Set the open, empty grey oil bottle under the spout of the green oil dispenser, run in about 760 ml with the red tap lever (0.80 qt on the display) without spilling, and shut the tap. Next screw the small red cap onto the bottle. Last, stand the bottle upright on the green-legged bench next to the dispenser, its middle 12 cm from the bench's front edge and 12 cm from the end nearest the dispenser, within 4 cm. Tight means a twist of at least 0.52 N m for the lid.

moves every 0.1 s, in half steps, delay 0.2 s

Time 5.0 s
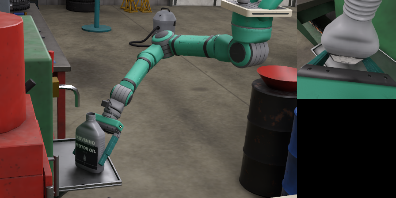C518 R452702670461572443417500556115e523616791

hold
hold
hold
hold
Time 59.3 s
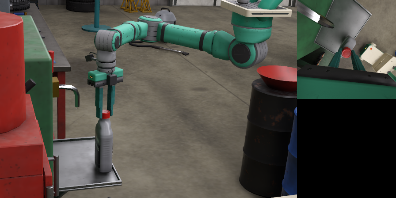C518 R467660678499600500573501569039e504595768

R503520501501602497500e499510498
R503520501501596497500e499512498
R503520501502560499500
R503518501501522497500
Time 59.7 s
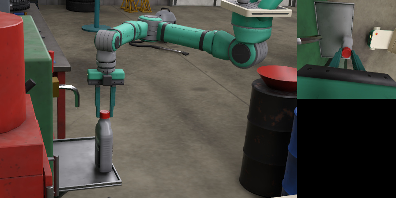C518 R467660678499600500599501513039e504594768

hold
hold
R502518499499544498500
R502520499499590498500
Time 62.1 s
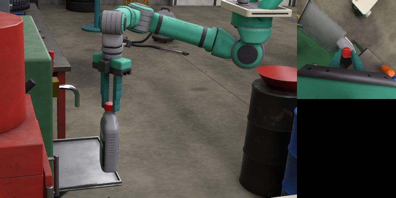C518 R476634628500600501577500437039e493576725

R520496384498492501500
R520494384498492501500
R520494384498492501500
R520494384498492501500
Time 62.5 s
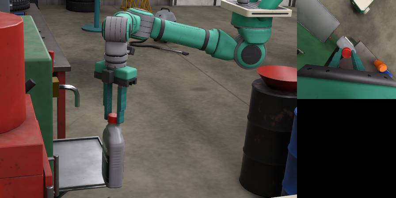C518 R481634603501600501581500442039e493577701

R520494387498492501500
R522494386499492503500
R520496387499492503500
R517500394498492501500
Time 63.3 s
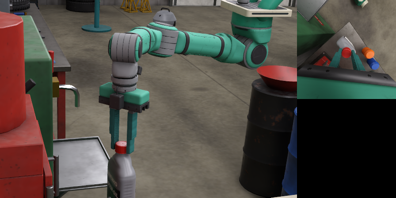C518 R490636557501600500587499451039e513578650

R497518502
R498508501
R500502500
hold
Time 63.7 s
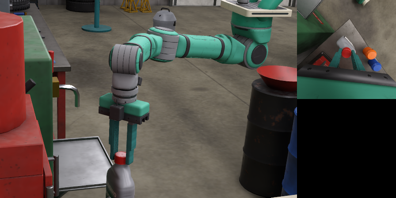C518 R490642555500600500588500452039e514582648

hold
R501504502500500500532
hold
hold
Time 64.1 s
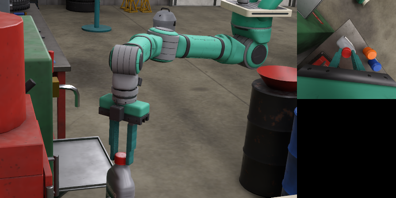C518 R490642555500600500588500452039e514582648

R500500500
R500496500
R500480500
R500462500
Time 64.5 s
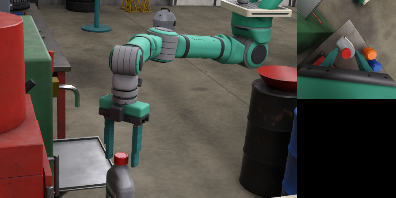C518 R490642555500600500588500452071e514582649

R503444505
R510430515
R525434536
R537444557
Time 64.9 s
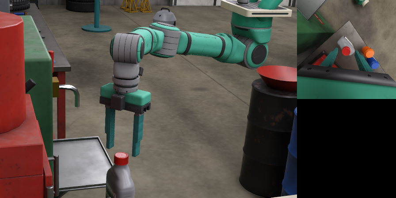C518 R490633556500600500588500452071e515578648

R539458561
R534468550
R519484528
R507494510
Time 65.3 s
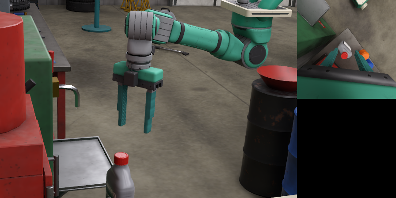C518 R499621568499600499588501452071e508569663

hold
hold
hold
hold
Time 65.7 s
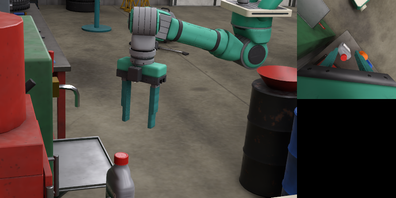C518 R499620570500600500588500452071e507569664

hold
hold
hold
hold
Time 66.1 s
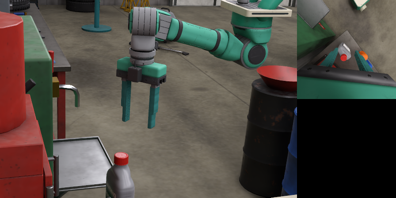C518 R500620570500600500588500452071e507569664

hold
hold
hold
hold
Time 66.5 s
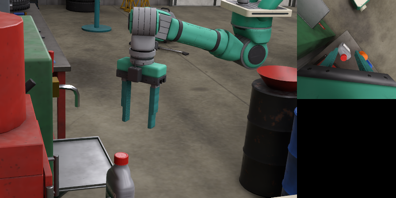C518 R500620570500600500588500452071e507569664

hold
hold
hold
hold
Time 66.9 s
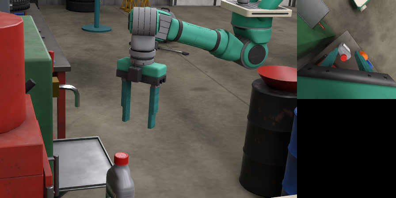C518 R500620570500600500588500452071e507569664

done
